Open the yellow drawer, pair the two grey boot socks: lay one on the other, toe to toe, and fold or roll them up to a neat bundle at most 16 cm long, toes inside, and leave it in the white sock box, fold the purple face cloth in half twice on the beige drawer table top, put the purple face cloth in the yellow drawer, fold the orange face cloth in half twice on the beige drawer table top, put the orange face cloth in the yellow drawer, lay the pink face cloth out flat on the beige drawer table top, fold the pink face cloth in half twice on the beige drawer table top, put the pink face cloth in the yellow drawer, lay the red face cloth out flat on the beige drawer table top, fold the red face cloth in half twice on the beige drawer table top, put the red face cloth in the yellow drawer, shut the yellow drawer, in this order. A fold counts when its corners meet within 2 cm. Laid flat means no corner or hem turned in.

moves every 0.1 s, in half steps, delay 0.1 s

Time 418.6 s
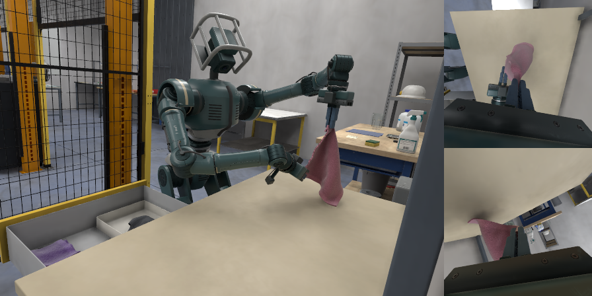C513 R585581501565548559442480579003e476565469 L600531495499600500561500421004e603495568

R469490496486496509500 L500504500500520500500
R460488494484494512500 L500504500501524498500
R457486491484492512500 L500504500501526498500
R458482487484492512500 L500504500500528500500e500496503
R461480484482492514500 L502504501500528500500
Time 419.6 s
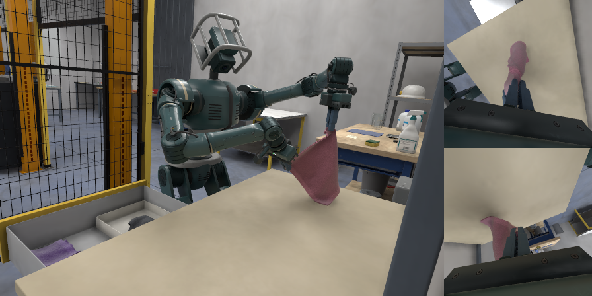C513 R567572494546574549436489576003e470550459 L601534495500600500523500403004e603496568

R478474467484492512500 L503504500500524500500
R482474466484494512500 L503504500500524500500
R485472466484494512500 L503504500500524500500
R486470464482492511500 L502504501500524500500
R491472462482492511500 L502502501498524499500
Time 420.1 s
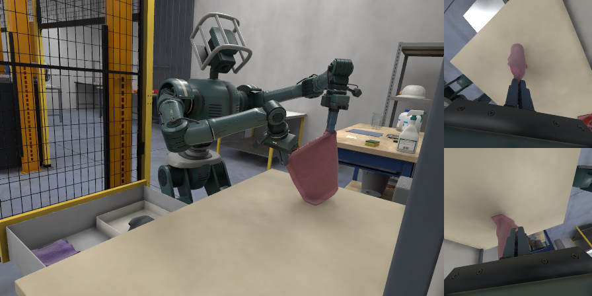C513 R561564484533586538432494573003e472538457 L601535495499600500499500400004e604498568

R496472462484494512500 L502502501498524499500
R499470462485494511500 L500504500501522498500
R501470463485494511500 L501504498501522498500
R503470463485494511500 L501504498500522500500
R508468464484494510500 L502504501500522500500
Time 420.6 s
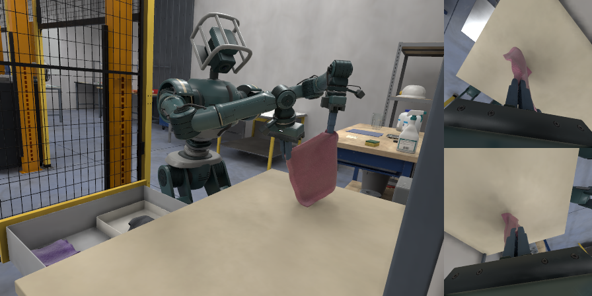C513 R560556473521594527428496570003e478528457 L601536495500600500477500403004e604499568

R512468465484494510500 L502504501500522500500
R513470467485494511500 L502502501500522500500
R516470466486494509500 L500504500500522500500
R518468468485494508500 L500504500500522500500
R519470469484494510500 L500504500500522500500
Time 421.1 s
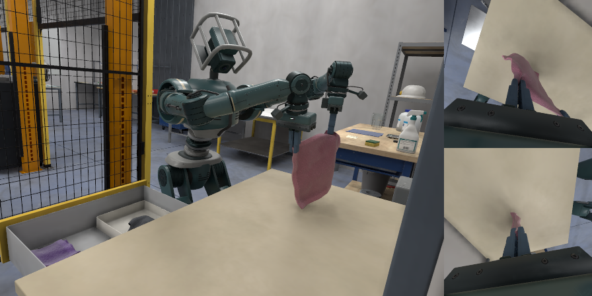C513 R563548465512598516425498566003e486520460 L601537495500600500460500408004e605500569

R524470473485494511500e542452531 L502504501500522500500
R527470476485494511500e542446537 L502504501500520500500
R525468477486494509500 L500502500500520500500
R520474480489496506500 L500502500500518500500
R515484486490496505500 L501502498500512500500
